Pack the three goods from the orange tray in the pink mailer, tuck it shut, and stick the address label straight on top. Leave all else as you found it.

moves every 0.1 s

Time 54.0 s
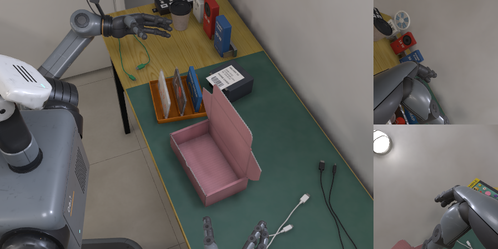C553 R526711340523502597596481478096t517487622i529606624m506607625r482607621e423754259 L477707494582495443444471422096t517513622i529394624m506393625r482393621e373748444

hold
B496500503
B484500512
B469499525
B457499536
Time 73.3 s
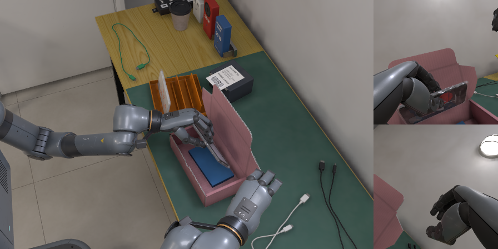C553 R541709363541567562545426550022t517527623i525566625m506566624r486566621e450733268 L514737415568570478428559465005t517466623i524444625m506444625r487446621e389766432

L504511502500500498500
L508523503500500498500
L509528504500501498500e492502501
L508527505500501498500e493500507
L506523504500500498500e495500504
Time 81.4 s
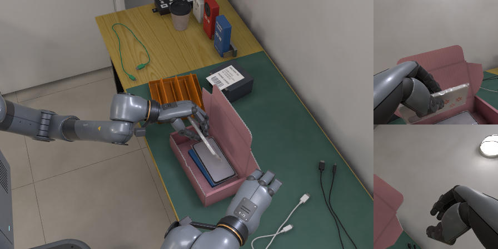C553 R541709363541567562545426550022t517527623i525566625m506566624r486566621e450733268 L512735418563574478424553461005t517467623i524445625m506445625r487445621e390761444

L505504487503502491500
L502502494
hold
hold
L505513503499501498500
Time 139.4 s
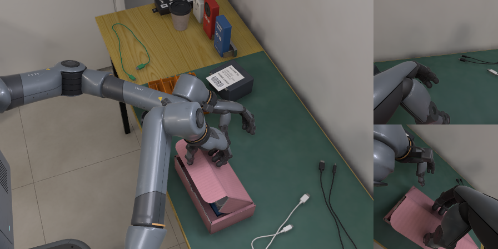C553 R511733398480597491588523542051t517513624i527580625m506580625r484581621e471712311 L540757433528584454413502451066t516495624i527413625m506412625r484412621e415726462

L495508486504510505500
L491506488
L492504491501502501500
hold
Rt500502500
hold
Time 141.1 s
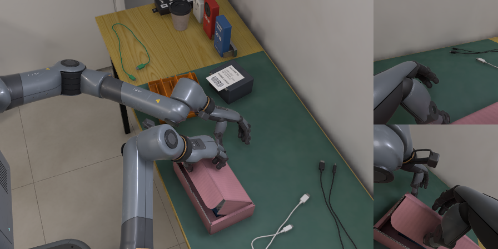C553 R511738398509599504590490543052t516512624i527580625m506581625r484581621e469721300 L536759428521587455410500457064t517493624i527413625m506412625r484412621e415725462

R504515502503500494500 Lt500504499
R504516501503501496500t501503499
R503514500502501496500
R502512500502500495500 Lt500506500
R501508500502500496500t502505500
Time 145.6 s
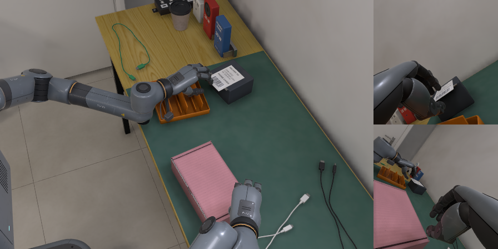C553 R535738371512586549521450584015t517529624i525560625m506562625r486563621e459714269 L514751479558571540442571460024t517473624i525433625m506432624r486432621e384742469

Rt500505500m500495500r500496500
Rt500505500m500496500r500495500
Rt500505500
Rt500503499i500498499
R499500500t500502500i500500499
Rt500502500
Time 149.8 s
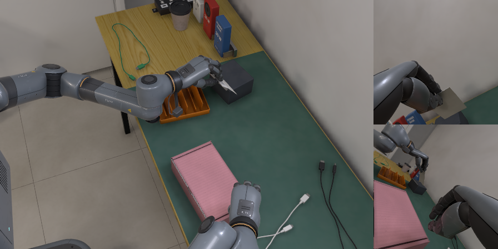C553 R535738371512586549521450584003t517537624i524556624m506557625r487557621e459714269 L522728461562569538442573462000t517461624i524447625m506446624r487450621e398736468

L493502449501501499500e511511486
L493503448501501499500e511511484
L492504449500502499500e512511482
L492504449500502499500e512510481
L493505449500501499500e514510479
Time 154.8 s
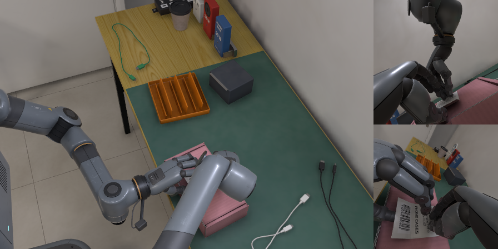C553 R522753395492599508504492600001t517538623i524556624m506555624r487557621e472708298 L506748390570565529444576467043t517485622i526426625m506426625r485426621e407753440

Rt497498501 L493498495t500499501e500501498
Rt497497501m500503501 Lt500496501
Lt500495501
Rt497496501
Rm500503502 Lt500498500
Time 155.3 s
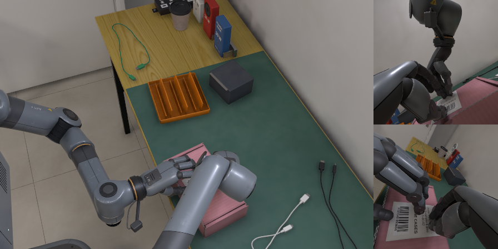C553 R522752395492599508504492600001t517539623i524556624m506556624r487557621e472708298 L504747388569567528442574466039t517481624i526426625m506426625r485426621e407754439

Rt497495501
L502502500
Rt497494501 L503502500
hold
hold
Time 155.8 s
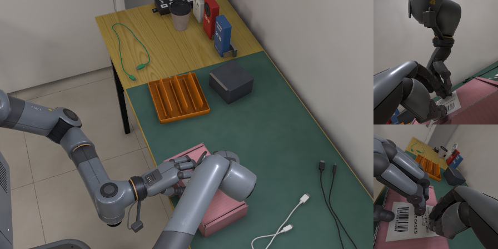C553 R522752395492599508504492600002t517538623i524556624m506556624r487557621e472708298 L504747388569567528442574466038t517481624i526426625m506426625r485426621e408754439

Rt497494502
Rm500503502
Rt497493502 L497496503t500506500i501494500m500494500r500495500
L489488509t500511500i501489500m500489500r499489500
R501502499 L484481520t500516500i501485500m500484500r499486500
R501492498 L485478533501499501500t500517500i502483500m500483500r498483500
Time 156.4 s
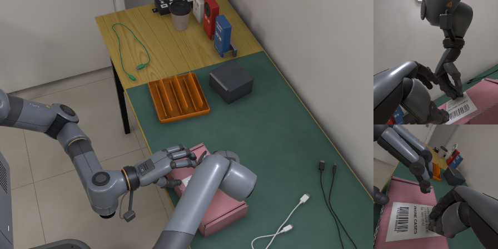C553 R522752395491599508504493600006t515535624i524556624m506558626r487557621e472708298 L499741394569567528442574466064t517493624i527413625m506412625r484413621e405754443

R492487495t498494501 L491479543502500501500t500517500i502483500m500483500r498483500e483491533
R475490491500499500500t501501499m500499499e496493475 L498483548502503501500t500517498i502485499m500483500r499485500e480485539
R465497487500498500500t502504499 L505487550502506501500e474481541
R467501487500498500500t502505499m500498499 L511490551502509500500i500496499r499494500e470477541
R476506491500498500500 L513492552502512500500e467472540
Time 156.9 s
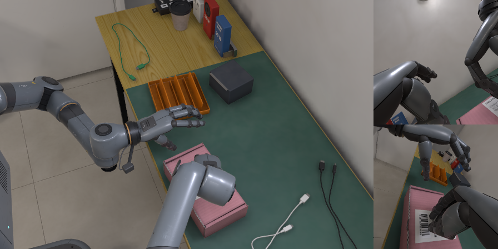C553 R508749389492599508502492600004t516536624i524556624m506557625r487557621e469706286 L501733421571567523437574476096t517513622i529395624m506393625r482394621e392745464

R487511495 L513494552502514501500e464468538
R494512497 L510494545501514500500e468469530
R497510499 L506494533501512500500
R499507500 L504495520501508500500
hold
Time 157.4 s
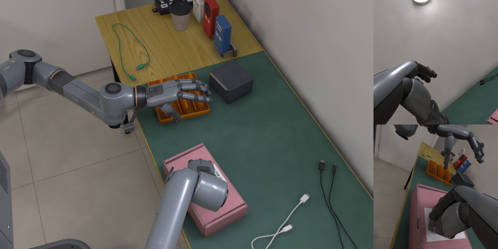C553 R506753389492599508501492600003t516537624i524556624m506556625r487557621e468708283 L505730439573567510433574492096t517513622i529394624m506393625r482393621e377731478

Rt501500500
hold
Rm500501500
R500498499
R500485499
R501473498503503499500t500494499i501506500m500506500r500505500 L500500500
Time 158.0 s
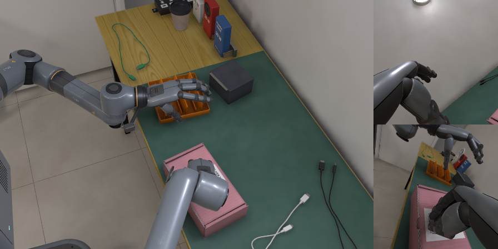C553 R506751388491599508501492600003t517537624i524556624m506557625r487557621e468707283 L505731439573567510433574491096t517513622i529394624m506393625r482393621e377731478

R502471495508508496500t500489500i501511501m500511500r499509500
R504475490511511495500t500484500i501516500m500515500r499514500
R507481486512511495500t500482500i502517500m500517500r498517500
R510486483513512494500t500482500i502518500m500516500r498519500
R512489480513512494500t500482500i502518500m500517500r499514501
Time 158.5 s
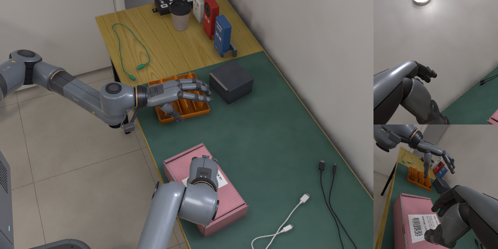C553 R510738383504596528518472594046t517516624i526578625m506578625r485578621e461704269 L505730439574567510434574491096t517513622i529394624m506393625r482393621e377731478

R514492476512511494500t500482500i502517500m500518500r498517500
R516494474512511494500t500482500i501515500m500518500r499515500e479496474
R518496473512512494500t500483498i502516499m500518500r498519499
R519497472512512494500t500489498r499511500
R519498471513512495500r499507500
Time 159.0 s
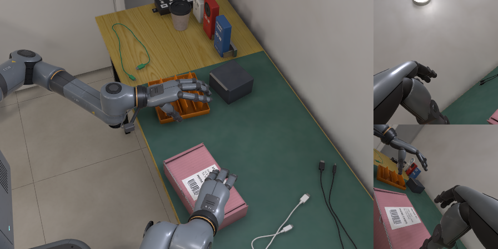C553 R519734369523586546533449579096t517490623i529605624m506605625r482604621e450703255 L505730439574567510434574491096t517513622i529394624m506393625r482393621e377731478

R519498471513512495500r500503500
R518497473512511494500r500502500
R518497474512511494500
R516497477511511494500
R512498482508509496500
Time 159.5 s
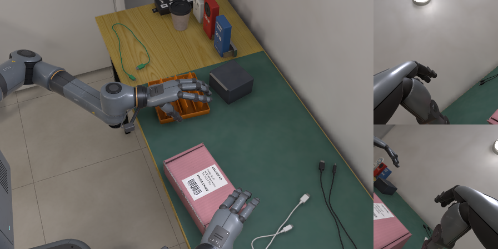C553 R529732355542570558541429557096t517487622i529605624m506607625r482607621e438720249 L505730439574567510434574491096t517513622i529394624m506393625r482393621e377731478

R508499488505506498500
hold
hold
R500500500
hold
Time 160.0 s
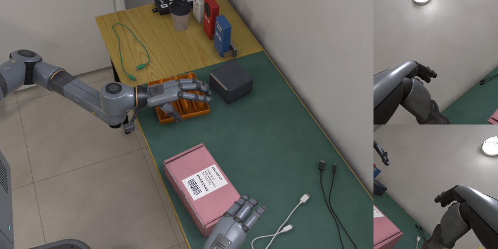C553 R531731352546567558542426552096t517487622i529605624m506607625r482607621e435726250 L505730439574567510434574491096t517513622i529394624m506393625r482393621e377731478

R500502501500501502500t500505502i499494501m500495500r500495500
R501505502501504505500t500510502i499490501m500489500r501489500
R501509502502507509500t500503501i500499500m500499500r501494500
R502512503503509513500t500515503i500493500m500496500r501494500
R502514503504510515500t500504500i500500499m500496500r500498500
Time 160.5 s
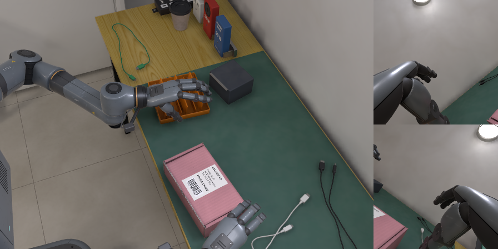C553 R532735353542571556556431545088t517496624i528598625m506601625r483598621e434736255 L505730439574567510434574491096t517513622i529394624m506393625r482393621e377731478

R502515503504510516500i500497499m500496499r500497500
R503516503505509516500i500502500m500501500
R504517503505508516500t500509501i500493501m500496500
R504518502506505517500t500499499i500499500m500497500
R504518502506503517500t500506500i500496500
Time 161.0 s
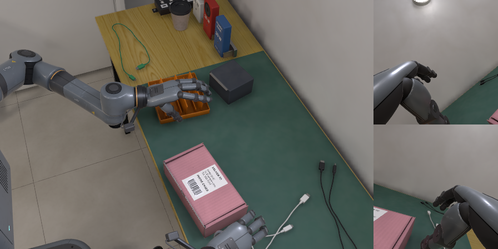C553 R533746355524577559583452528075t517502624i528592625m506595624r483595621e434745263 L505730439574567510434574491096t517513622i529394624m506393625r482393621e377731478

R503518503506501517500t500495499i500503499
R503518504507499518500
R503518504506496518500
R502516504506494517500
R501515504505493516500
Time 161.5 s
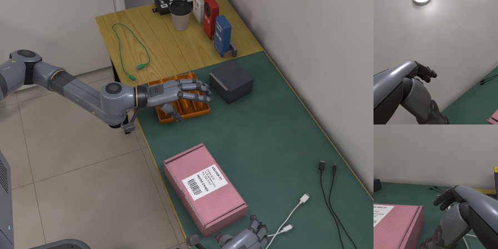C553 R533755358495573568593479529079t517499624i528594625m506595624r483595621e440741265 L505730439574567510434574491096t517513622i529394624m506393625r482393621e377731478

R501514506504492516500
R500511507504491515500
R499509508503491514500
R497507509502493510500
R495503510501496505500
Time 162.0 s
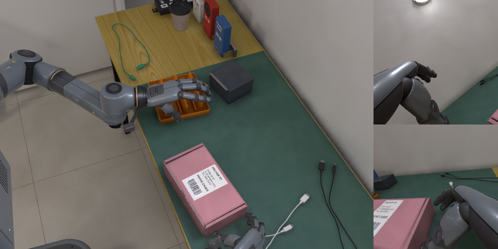C553 R532761362468564570590499543079t517499624i528594625m506595624r483595621e448739271 L505730439573567510434574491096t517513622i529394624m506393625r482393621e377731478

R494501514500499502500
R497500519
R499500524
R500500525
R500500525
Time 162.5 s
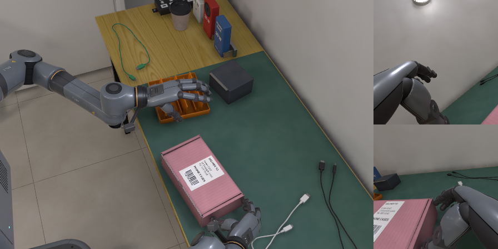C553 R531761374467564569590500543080t516498624i528595625m506595624r483595621e451740276 L505730439573567510434574491096t517513622i529394624m506393625r482393621e377731478

R500499525
R500499523
R501499519
R502495506500500498500t501494500i501506500m500506500r500505500
R503489489500499493500t501489498i501507500m500511500r499511500
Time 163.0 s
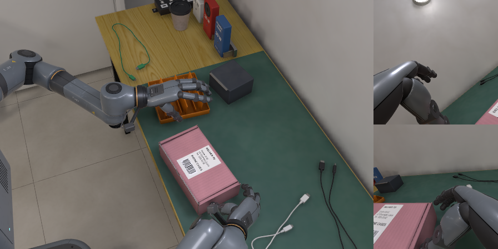C553 R531759382468565569590498544087t517494624i528598625m506598625r483598621e454740282 L505731439573567510434574491096t517513622i529394624m506393625r482393621e377731478

R502484481500499487500t501489498i501507500m500511500r499508500
R499482485500499483500t500494498i501505499r499506500
R497482490500498482500i500504499
R497482492500497481500
R497482492500498481500
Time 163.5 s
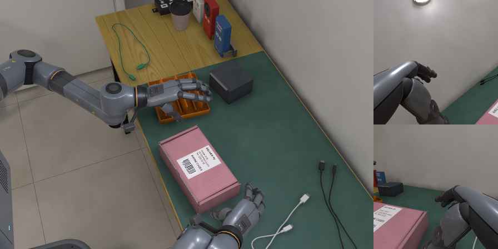C553 R531749375489572568583469547096t517487621i529606623m506607625r482607621e449740274 L505730439574567510434574491096t517513622i529394624m506393625r482393621e377731478

R496483491500498482500
R496483491500498482500
R496483491499498481500
R497483491500497481500
R497483492500497481500
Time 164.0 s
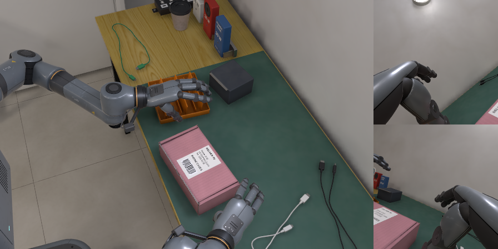C553 R530740370513572568564442550096t517487621i529606623m506607625r482607621e444740267 L505730439574567510434574491096t517513622i529394624m506393625r482393621e377731478

R497484492500498482500
R496483492500498482500
R496486492500498484500
R498489494500498487500
R499493496500499492500
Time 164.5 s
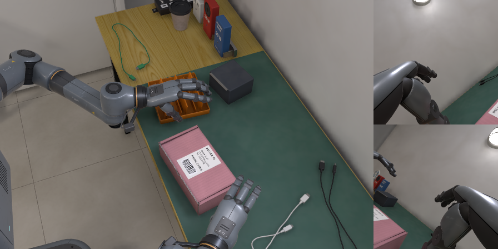C553 R530732365531566568543426552096t517487621i529606623m506607625r482607621e440738261 L505730439574567510434574491096t517513622i529394624m506393625r482393621e377731478

hold
hold
hold
hold
hold
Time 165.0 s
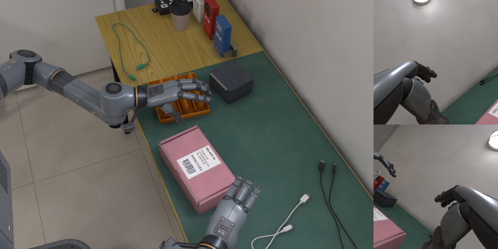C553 R529732365532566568542426552096t517487621i529606623m506607625r482607621e440737261 L505730439574567510434574491096t517513622i529394624m506393625r482393621e377731478

hold
hold
hold
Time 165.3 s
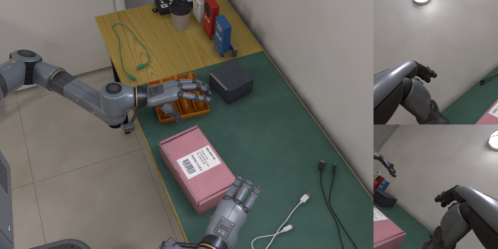C553 R529732365532566568542426552096t517487621i529606623m506607625r482607621e440737261 L505730439574567510434574491096t517513622i529394624m506393625r482393621e377731478

hold
hold
hold
hold
hold
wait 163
done
